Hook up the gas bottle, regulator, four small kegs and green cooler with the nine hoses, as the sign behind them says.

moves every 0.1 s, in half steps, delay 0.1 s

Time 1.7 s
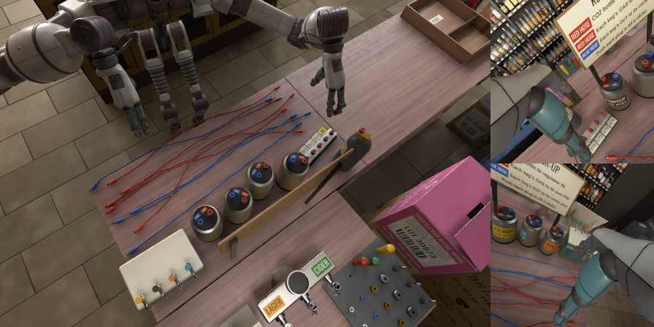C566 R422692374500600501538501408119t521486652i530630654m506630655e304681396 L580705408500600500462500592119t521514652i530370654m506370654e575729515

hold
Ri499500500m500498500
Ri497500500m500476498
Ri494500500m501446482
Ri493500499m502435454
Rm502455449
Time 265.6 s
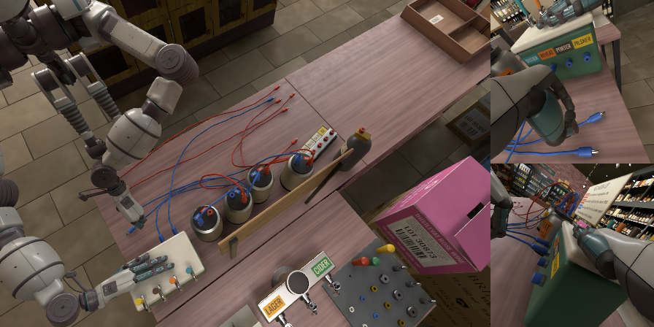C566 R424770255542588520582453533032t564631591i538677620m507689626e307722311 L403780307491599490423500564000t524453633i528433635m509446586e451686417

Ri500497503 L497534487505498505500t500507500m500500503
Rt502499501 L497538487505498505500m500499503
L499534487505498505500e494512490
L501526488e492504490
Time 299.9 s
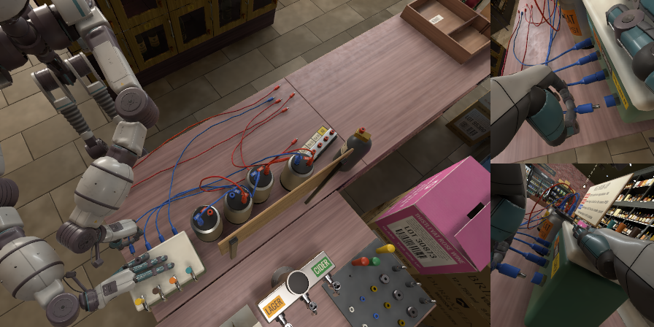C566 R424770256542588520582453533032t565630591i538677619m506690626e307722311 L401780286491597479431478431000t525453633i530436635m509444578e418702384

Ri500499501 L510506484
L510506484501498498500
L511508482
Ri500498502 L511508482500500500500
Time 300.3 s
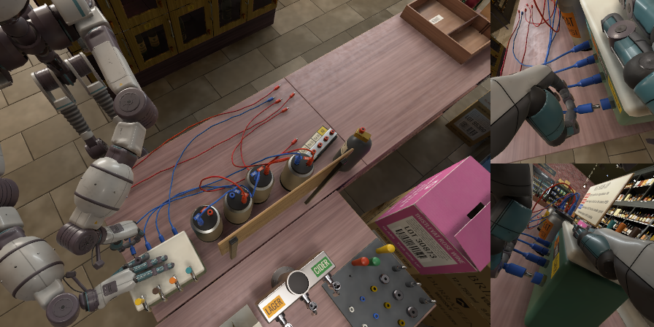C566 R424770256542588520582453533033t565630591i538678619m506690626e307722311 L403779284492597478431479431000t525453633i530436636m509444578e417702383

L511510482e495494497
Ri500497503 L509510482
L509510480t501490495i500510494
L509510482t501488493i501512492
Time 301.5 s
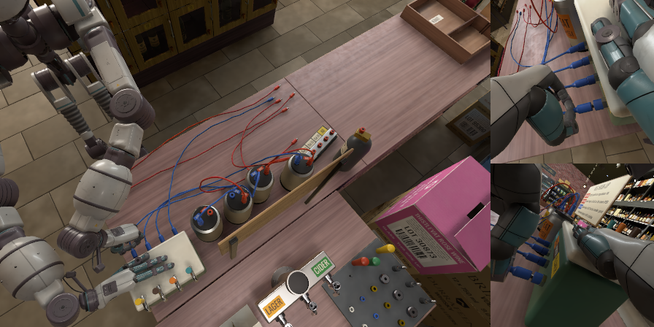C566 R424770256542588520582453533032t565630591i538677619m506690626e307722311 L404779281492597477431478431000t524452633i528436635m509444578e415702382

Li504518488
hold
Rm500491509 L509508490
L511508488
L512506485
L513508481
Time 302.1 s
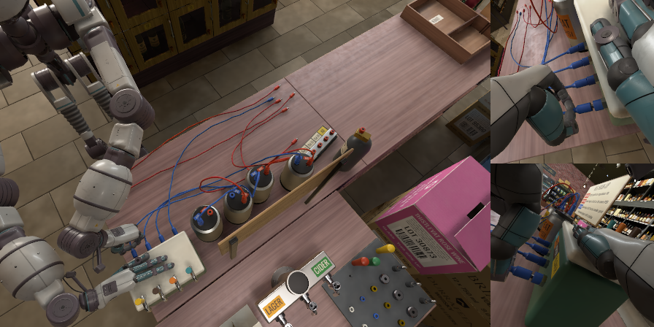C566 R424770256542588520582453533032t565630591i538677619m506690625e308722311 L404779281492597477431478431000t524452633i528436635m509444578e415702382

L516508477
L516510477e487512493
Ri500497504 L516508477e487514493
L519510474e485512494
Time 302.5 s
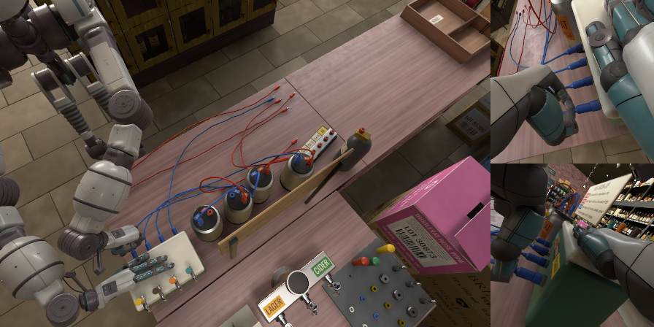C566 R424770256542588521582453533032t564631591i537678619m506690625e308722311 L405778280492597477431478431000t523452633i528436635m509444578e413703381

L522510471e482508491
R501568496i501497503m501491510 L505512489
R502570494 L506510493
hold
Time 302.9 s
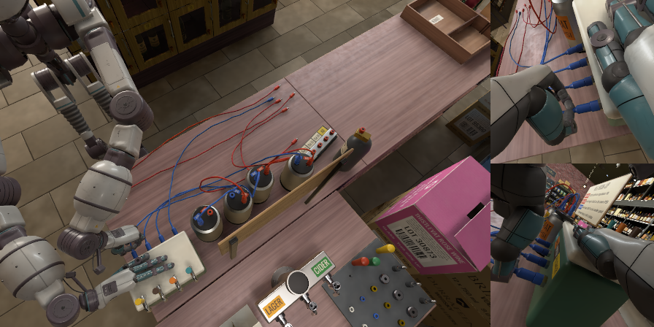C566 R424770256542588521582453533032t564631591i537677619m506690625e309722312 L405779280493597476431478431000t522451632i528436635m509444578e414705381

L507510487t505483490
hold
hold
L509510490
L508508492t504486492i503515490m500501502
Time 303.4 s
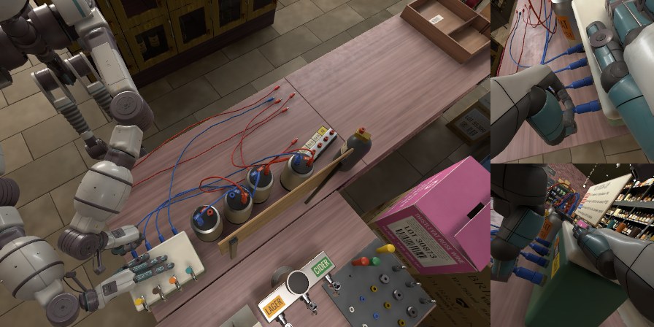C566 R424770256542588520582453533033t565630591i538677619m506690626e308722311 L405779280492597477431478431000t522451632i528436635m509444578e414705381

L508506492t503497497i501502496m500501506
L508502494t502510501i498488499m500503510
L505498495t502513503i498485500m499501510
L506488500t503512501i498486500m499499508e510482503
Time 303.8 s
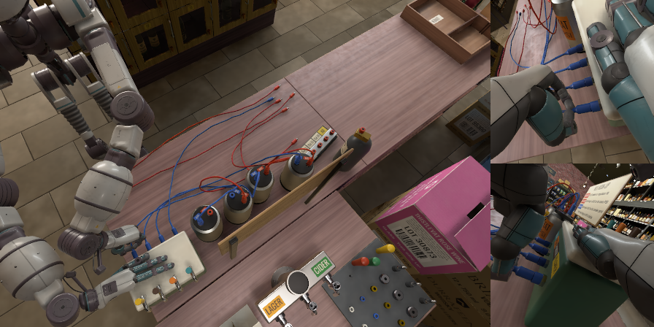C566 R424770255542588520582453533033t565630591i538677619m507690626e307722311 L405778280492597477431478431000t523456633i527429634m509446587e415704382

L506476502t501506500i499494501m500499505e514474508
Ri499497503 L506458510t500501499e524468512
L501448519e532466519
L500438525i500501500e536462522
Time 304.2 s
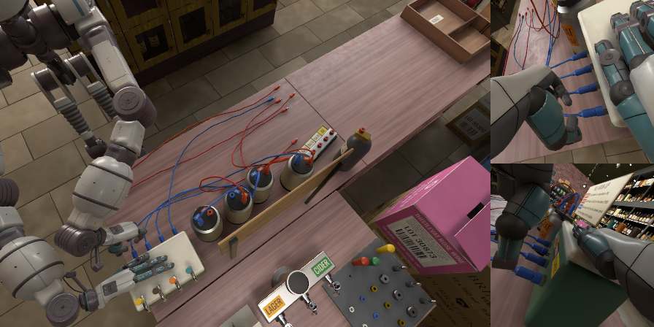C566 R424770255542588520582453533032t565630591i538677619m507690626e307722311 L405771282492597477431478431011t524464633i526419635m509446593e418700383

L499438527e533460523
R501568496i499497504 L501444521e526464519
L501460513e517462515
L501484502e507474506
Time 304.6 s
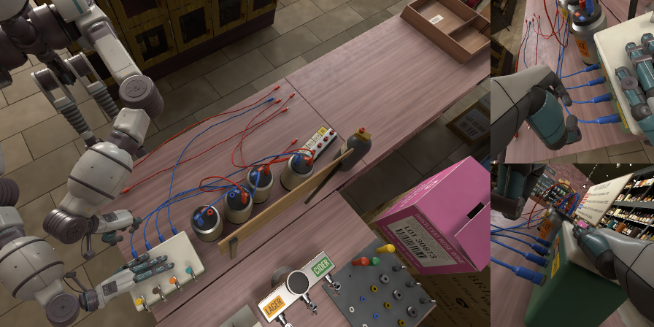C566 R424770255542588520582453533032t565630591i538677619m506690626e307722311 L404756289492597477431478431010t524464633i526420635m509446593e425691388

L503498495
hold
Ri500497503
L504510491
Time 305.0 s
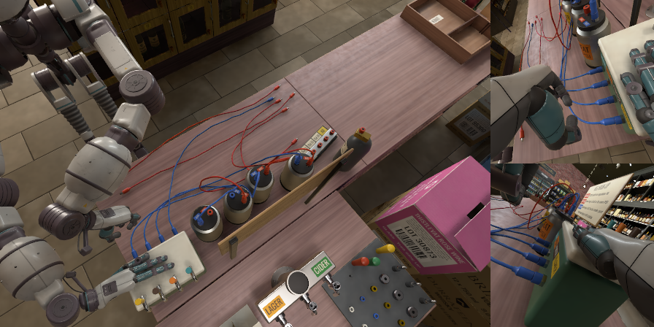C566 R424770255542588520582453533032t565630591i537677620m506690626e307722311 L404753291492597477431478431010t524464633i526420635m509446593e426688389

R499562496 L502506494502502501500
R499556498 L498502499500508500500
R501542498 L496492507501516498500e516470517
R501526498m500491509 L493484519501522498500e521452522
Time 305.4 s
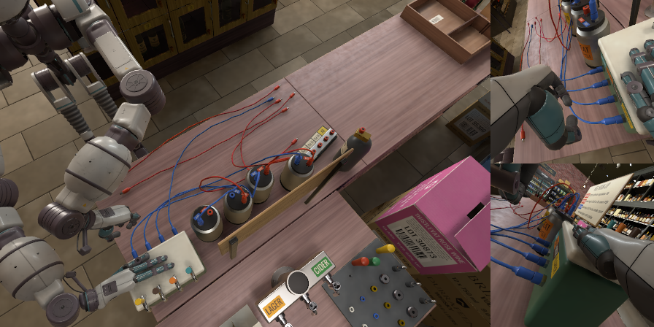C566 R424770255542588520582453533032t565630591i538677619m506689626e306722311 L403752292492597477429478433010t524464633i526420635m509446593e427688390

R499506498 L489472528501528496500e527444532
R498488499 L485468535499534496500
R497476505498502499500m500493507 L485466542499536496500
R493468511498504499500t503499500i500501499m500496504 L483466543499536496500
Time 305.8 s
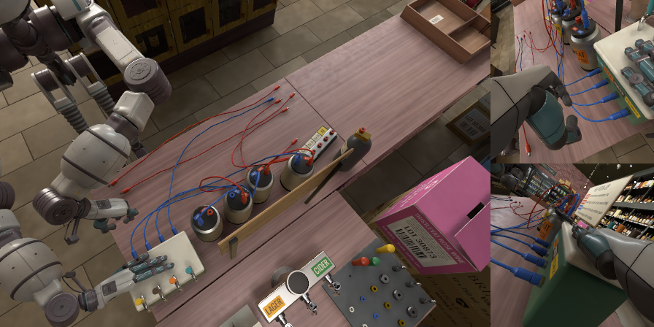C566 R424768255543588519581453534030t567629592i537675622m506686630e303722310 L401747297491597479417481448010t524464633i526420635m509446593e432678396

R492474516498506499500t505499500i500502497m500502498 L482478545501536496500
R488484522499510498500i500502497m500507493 L480490546501536496500
R487496528501512498500t503499500m500507493e425504485 L481506549501538496500e531484539
R486498531501512498500 L481516551499538496500e531486541
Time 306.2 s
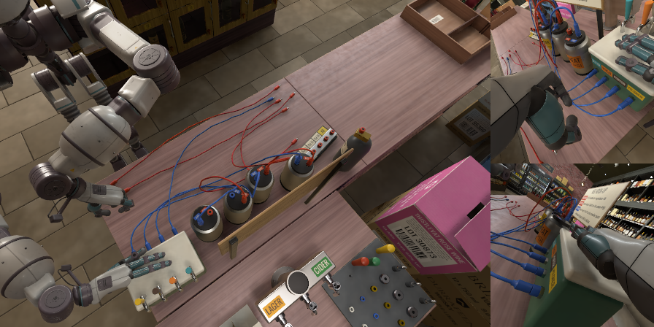C566 R422762259544589515583453530033t572628592i537676620m506687629e288721306 L397742308488597481404484475010t524464633i526420635m509446593e441672406

R485498533500512500500i500501500m500502498 L480522553499536496500
R485498533500512500500 L480524555499536496500
R485498533501512498500 L478524552501536496500
R485500533501512498500 L478524552501536496500
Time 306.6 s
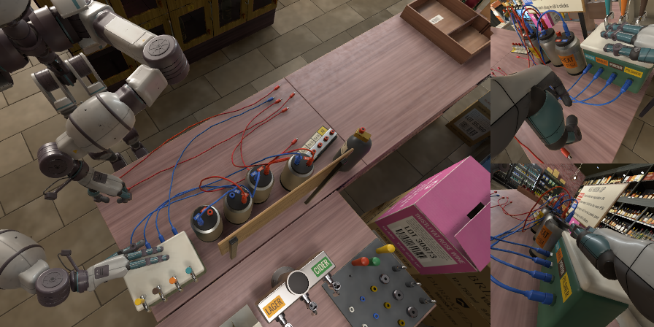C566 R420762264545589511586454523035t572628592i538678619m506690626e277721304 L393745318488598483401487499010t524464633i526420635m509446593e446671413

R486500531501512498500 L478524552499536496500e525500538
R486498531499512498500 L478522552499538496500e523494539
R486496531498510499500 L480520555499538496500
R485502533500510500500 L480522555501536496500e530522543
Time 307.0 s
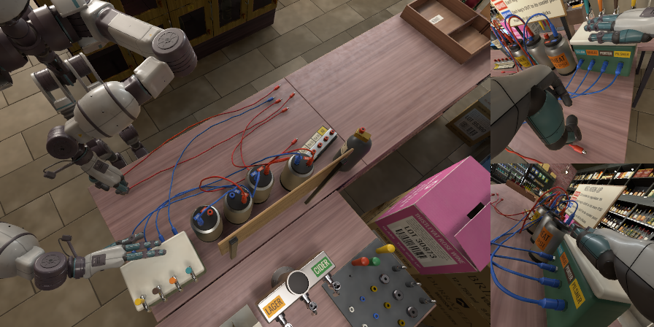C566 R417760271547588506587453515035t573628592i538678619m506690626e267719304 L389749329488598485404492525010t524464633i526420635m509446593e451671421

R486496529501512498500e462472494 L478518552499536496500e529526541
R486498531500512500500e466466495 L478522552499536496500e525518540
R489494528500510500500e472462497 L478518552499536496500
R490500524500508500500e480468497 L477520556501536496500
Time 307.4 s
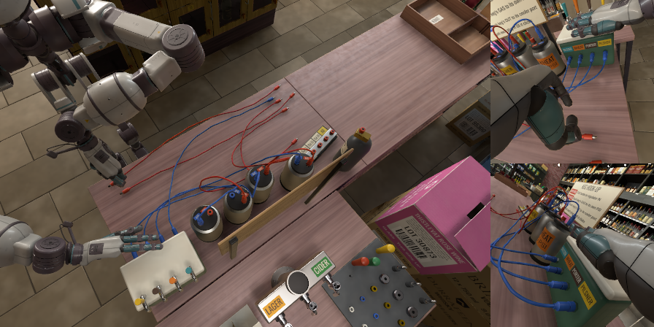C566 R414760278547588502588453507035t573628592i538678619m506690626e257711302 L384754342488599488415496553010t524464633i526420635m509446593e458674431

R492500516500506500500e486476498 L480520555499536496500
R496500509500504500500 L481522551499536496500
L482530545501532496500
R499502502 L484542537501526498500
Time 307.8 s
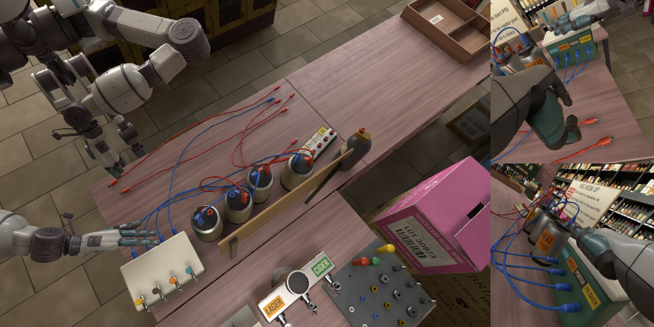C566 R412759281547588499588453504035t573628592i538678619m506690626e255708302 L380758352489599490429499571010t524464633i526420635m509446593e461675437

L489558526501518498500e511536513
L494570515500510500500e506544502
L498572506500504500500e502542492
L499568502e501544490
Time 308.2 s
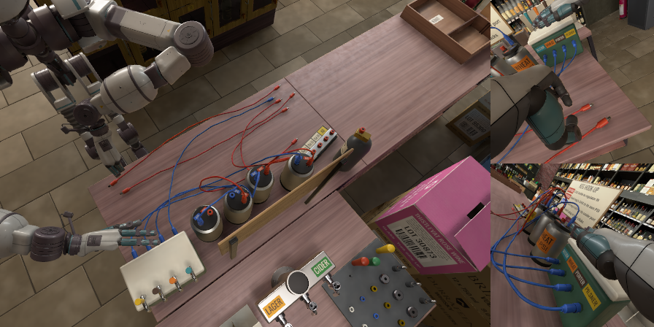C566 R412759281547588499588453504035t573628592i538678619m506690626e255707302 L378768358490599492440500580010t524464633i526420635m509446593e463682440

L500546500e502530494
L499530502
L499514502
hold
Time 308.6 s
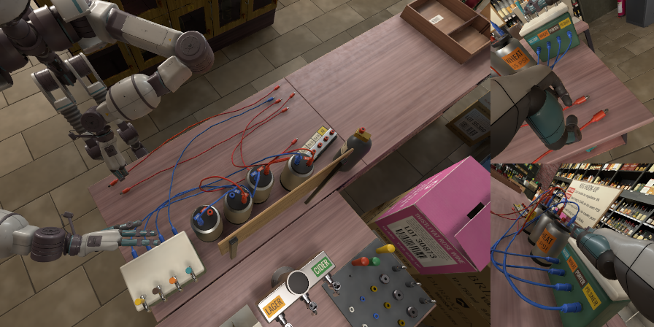C566 R412759281547588500588453504035t573628592i538678619m506690626e255708302 L377779358490599492441500580010t524464633i526420635m509446593e463689438

R500502500
hold
hold
hold
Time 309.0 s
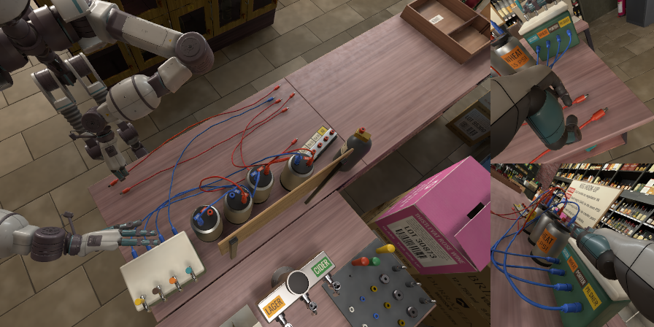C566 R412760281547588500588453504035t573628592i538678619m506690626e255708302 L377780358490599492441500580010t524464633i526420635m509446593e463690438

L500498500
L498496501
L497494505
L497494505
L497496503
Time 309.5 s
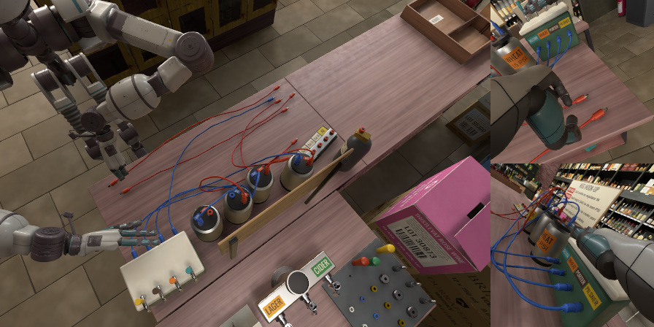C566 R412760281547588500588453504035t573628592i538678619m506690626e255708302 L377779359490599492441500580010t524464633i526420635m509446593e463689439

hold
hold
hold
L498506499500498500500
L497516497500494500500
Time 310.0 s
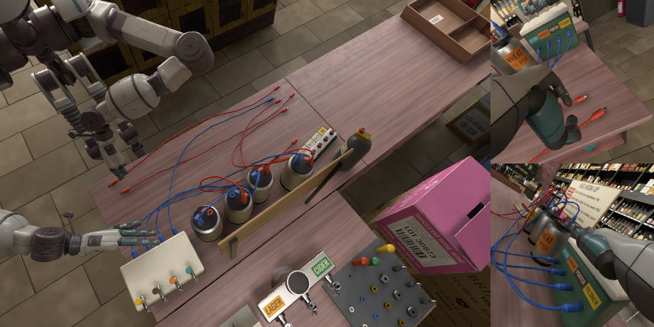C566 R412760281547588500588453504035t573628592i538678619m506690626e255708302 L377779359490599492440500580010t524464633i526420635m509446593e463689438

L491530494500490500500e491524473
L486540492500486500500e483534461
L484550490500484500500e482544458
L486552490500484500500e478548459
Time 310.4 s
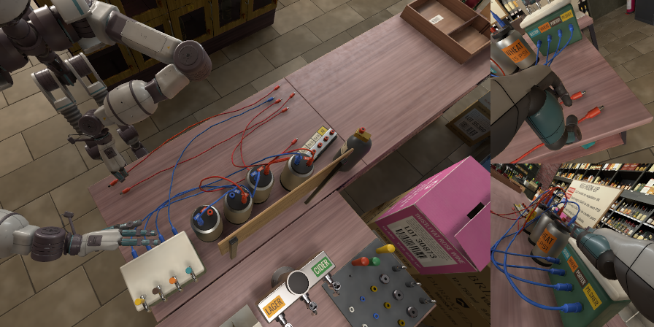C566 R412760281547588500588453504035t573628592i538678619m506690626e255708302 L375785358490599491434500575010t524464633i526420635m509446593e461694433

L489548493498486499500e483542469
L493540496498492499500e489532480
L498532499500496500500e494524492
L500522500e497516497
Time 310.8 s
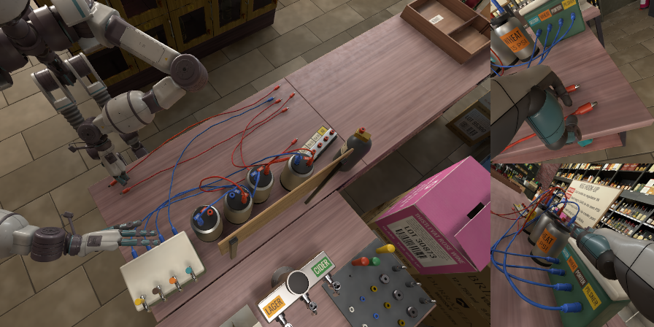C566 R412760281547588500588453504035t573628592i538678619m506690626e255708302 L373795356490599490428500570010t524464633i526420635m509446593e458703427

L500514500e499508498
L498510501
hold
L500502500
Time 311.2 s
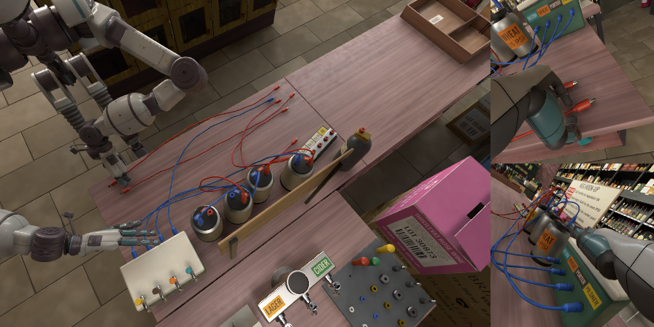C566 R412760281547588500588453504035t573628592i538678619m506690626e255708302 L373797356490599490428500569010t524463633i526420635m509446593e457705426

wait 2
Lt500498500i500503500
Lt500496500i501505500
hold
Lt500497500i501505500
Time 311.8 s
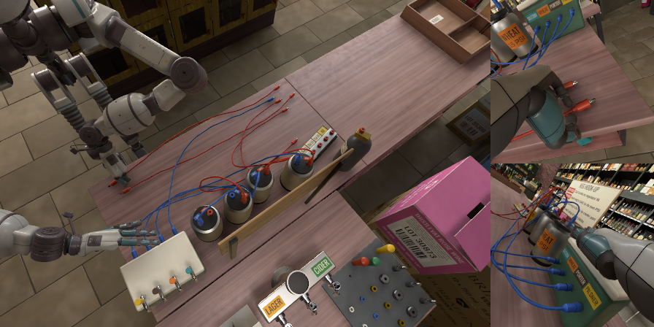C566 R412760281547588500588453504035t573628592i538678619m506690626e255708302 L373797356490599490428500569006t524461633i527424635m509446593e457705426

Li500505500
Lt500498500
Lt500497500i500504500
Lt500496500i501504500
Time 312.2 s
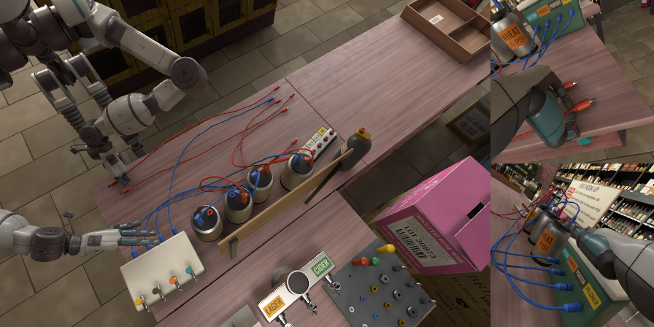C566 R412760281547588500588453504035t573628592i538678619m506690626e255708302 L373797356490599490428500569000t524458633i527430635m509446593e457705426

Li501504501
Lt500496500i501504500
Lt500496500i500505499
Lt500495500i499500500
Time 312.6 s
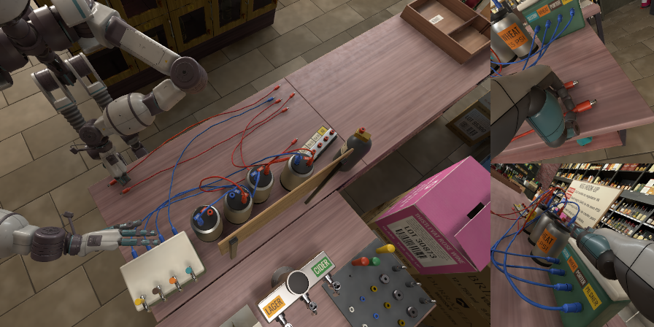C566 R412760281547588500588453504035t573628592i538678619m506690626e255708302 L373797356490599490428500569000t524456633i528433636m509446593e457705426

Lt500493497i501507496m500500498
Lt502487493i503514492m500501496
Lt503481489i504519488
Lt502483491i503516490m500500496
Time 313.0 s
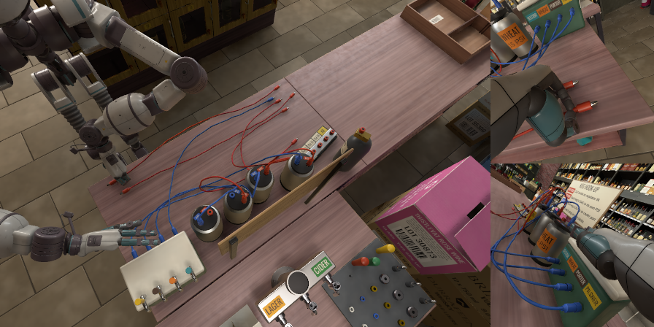C566 R412760281547588500588453504035t573628592i538678619m506690626e255708302 L373798356490599490428500569000t525453632i528436635m509446590e457705426

L500498500t501488494i502512493m500500496
L500496500t500492496i501508496m500500496
L500490500m500500496
L500480500t500492496m500500496
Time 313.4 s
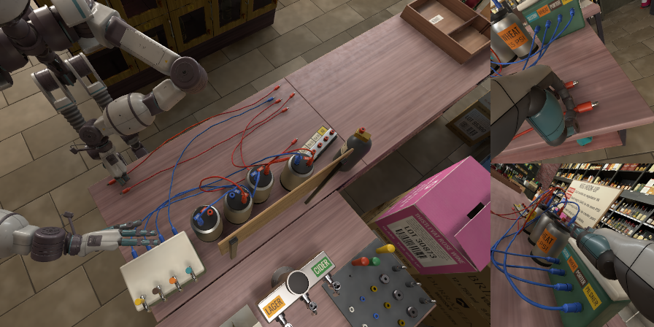C566 R412760281547588500588453504035t573628592i538678619m506690626e255708302 L373797356490599490428500569000t525453633i528436635m509446585e457705426

L502466501m500500496
L503454503m500500496e508466508
L505446505m500499497e510456511
L506444508e511460515
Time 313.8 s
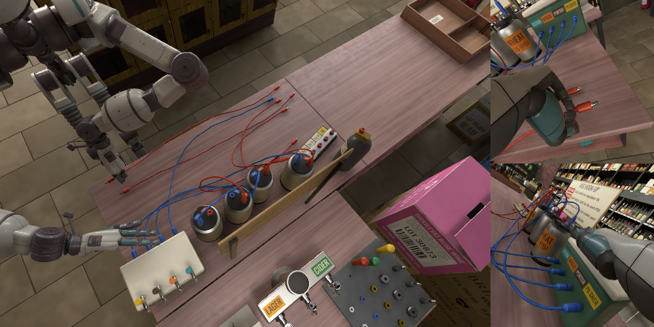C566 R412760281547588500588453504035t573628592i538678619m506690626e255708302 L373789357490599490428500569000t525453633i528436635m509446580e458701428

L507452506m500498499e509468515
L505466505e507478512
L504480501500500500500e504484507
hold
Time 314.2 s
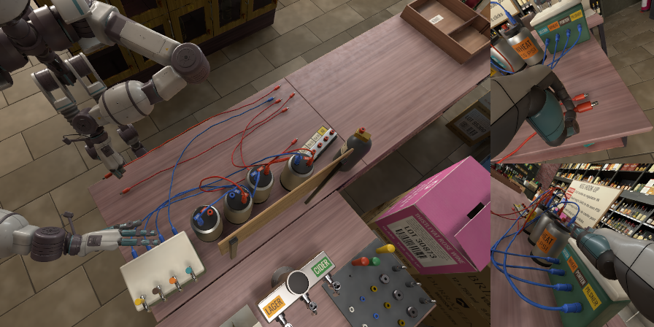C566 R412759281547588500588453504035t573628592i538678619m506690626e255708302 L374780358490599490428500569000t525453633i528436635m509444579e460694430

L500500500
hold
hold
hold
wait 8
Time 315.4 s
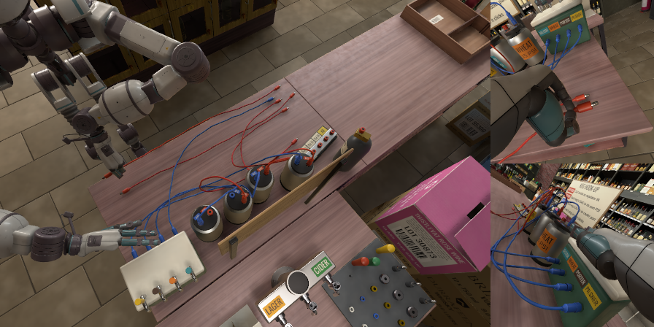C566 R412760281547588500588453504035t573628592i538678619m506690626e255708302 L374780358490599490428500569000t525453633i528436635m509444579e460694431

hold
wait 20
L505492497501502498500
L510482492500504492500
L520468487500508485500
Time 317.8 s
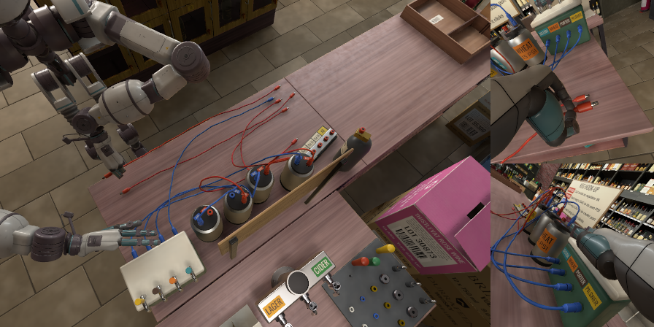C566 R412760281547588500588453504035t573628592i538678619m506690626e255708302 L376779357492599490429502570000t525453633i528436635m509444579e460692431

L525456482501512480500e494446492
L535444476501516473500e489434493
L540436473500518469500e490428497
L543434472500520467500e491430502
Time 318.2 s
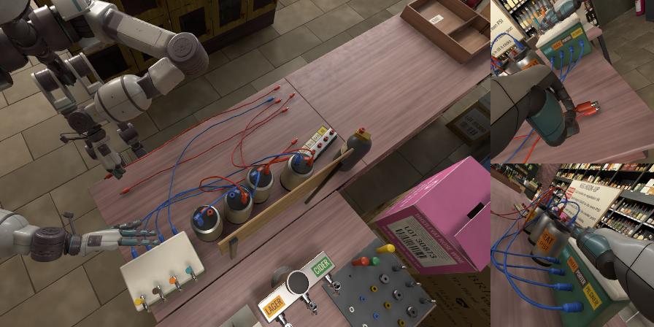C566 R412760281547588500588453504035t573628592i538678619m506690626e255708302 L382769353507599490437512576000t525453633i528436635m509444579e459683430

L544434472503520466500e489432503
L547434471503518466500e490428508
L547440469500518467500e491434512
L549446469500520467500t501490495i502510494e492444516
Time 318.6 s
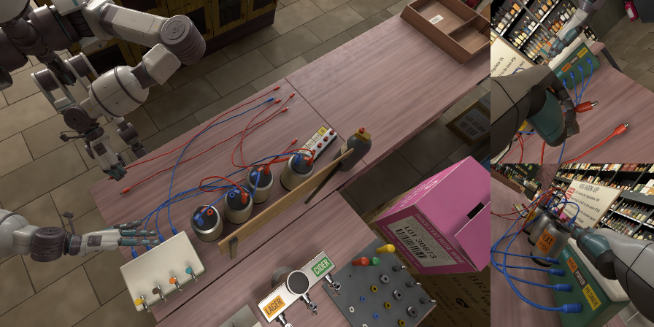C566 R412760281547588500588453504035t573628592i538678619m506690626e255707302 L392756347529595489452525584000t525453633i528436635m509444579e457668431

L554444467500520467500t501488494i502512493e493444521
L556450467500518467500t501490495i502510494e496454522
L556452467500518467500t501488494i502512493e498458524
L559454466500520467500t501486493i501513492e495460526
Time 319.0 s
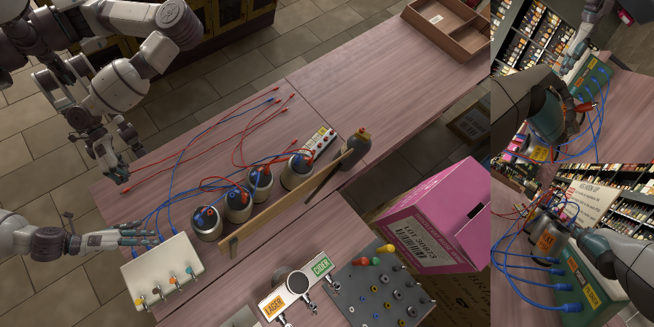C566 R412760281547588500588453504035t573628592i538678619m506690626e255708302 L404744340549586483472534590000t525453633i529436635m509444579e455657435

L559452466500520467500t502484492i503515491e497462528
L558452468500520467500t502482490i504517489e513494537
L558452468500520467500t502481489i504517488e519512538
L560456468500520467500t502483491i504516490e524524541
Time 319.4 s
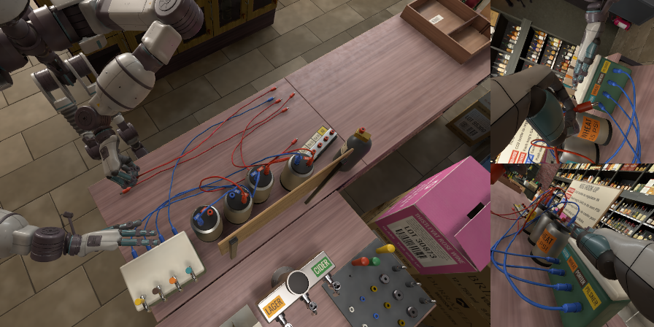C566 R412760281547588500588453504035t573628592i538678619m506690626e255708302 L417734332565572476493537593000t525453633i528436635m509444579e456651441

L561454466500520467500t502481490i504517488e520518540
L561456466500520467500e517510539
L561454466500520467500e520518542
L560458468500520467500
